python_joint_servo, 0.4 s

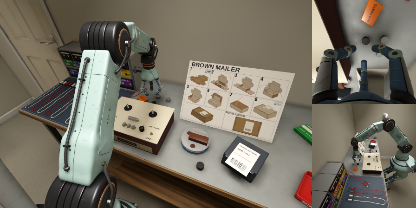R joints -7 31 78 -1 62 44, 550 64 924, -2 0 -100, 80 -60 -1, 44, tips 0 -30 147, 26 15 147, -26 15 147. Torso joints 210. Base. Camera -108 -242 1454, 69 31 -65, 33 -94 -8
arm.servo_j([-0.115, 0.536, 1.369, -0.023, 1.075, 0.763])
arm.gripper.move(0.044)
arm.move_thumb(0.000, -0.030, 0.147)
arm.move_index(0.026, 0.015, 0.147)
arm.move_middle(-0.026, 0.015, 0.147)
torso.move(0.210)
base.move(0.000, 0.000, 0.000)

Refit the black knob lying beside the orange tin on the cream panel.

arm.servo_j([-0.115, 0.609, 1.399, -0.031, 0.965, 0.750])
